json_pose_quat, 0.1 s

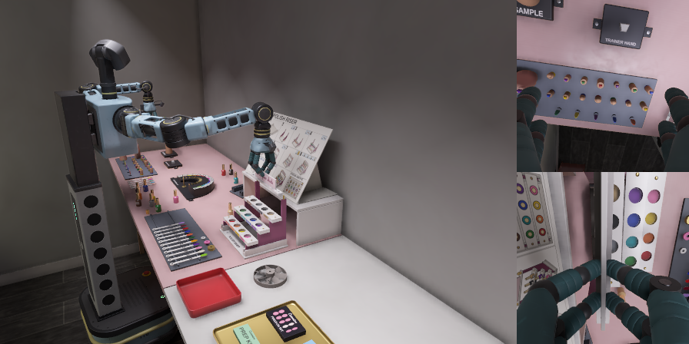R 403 -631 1011, -1 0 -100, -99 14 1, 0, tips 19 -6 130, 19 8 130, -19 7 130, -19 -7 130. L 356 420 1017, 0 0 -100, 0 -100 0, 112, tips 19 66 131, 19 -66 131, -19 -66 131, -19 66 131. Base. Camera -332 -1659 1458, 54 77 -33, 82 -58 -1
{"right": {"position": [0.403, -0.631, 1.011], "rotation": [0.002, 0.656, -0.755, -0.002], "gripper": 0.000, "thumb": [0.019, -0.006, 0.130], "index": [0.019, 0.008, 0.130], "middle": [-0.019, 0.007, 0.130], "ring": [-0.019, -0.007, 0.130]}, "left": {"position": [0.356, 0.420, 1.017], "rotation": [0.000, 1.000, 0.000, -0.001], "gripper": 0.112, "thumb": [0.019, 0.066, 0.131], "index": [0.019, -0.066, 0.131], "middle": [-0.019, -0.066, 0.131], "ring": [-0.019, 0.066, 0.131]}, "base": [0.000, 0.000, 0.000]}

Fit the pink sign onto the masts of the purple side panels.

{"right": {"position": [0.406, -0.631, 1.011], "rotation": [0.002, 0.658, -0.753, 0.000], "thumb": [0.019, 0.014, 0.118], "index": [0.019, -0.025, 0.106], "middle": [-0.019, -0.026, 0.106], "ring": [-0.019, 0.026, 0.106]}}
